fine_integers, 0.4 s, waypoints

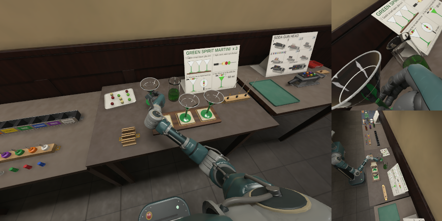R 666 -54 938, 88 38 -29, 40 -92 0, 5, tips 14 32 124, 24 53 125, 6 52 124, -10 42 56, -22 42 51. Base. Head -13 49. Camera 129 -19 1413, 63 -14 -76, -22 -98 0
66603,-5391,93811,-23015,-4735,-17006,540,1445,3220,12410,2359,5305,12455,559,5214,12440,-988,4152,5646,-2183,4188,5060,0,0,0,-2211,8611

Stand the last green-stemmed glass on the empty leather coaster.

56945,-7319,94811,-22552,-5500,-16726,0,1568,4181,12165,2251,4838,12274,540,4800,12236,-995,4220,5579,-2146,4194,5039,57,-37,4,-2384,8475
